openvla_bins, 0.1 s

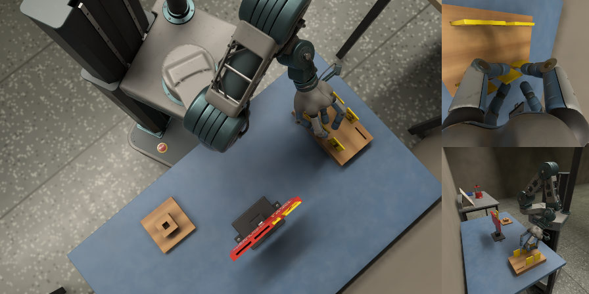R 296 -59 1015, 45 64 62, -23 76 -61, 34, tips 0 -27 158, 27 0 157, 0 27 157, -27 0 157. Base. Camera 1090, -1 -15 -99

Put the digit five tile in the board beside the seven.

128 129 132 128 128 128 55 128 128 128 128 128 128 128 128 128 128 128 128 128 128 128
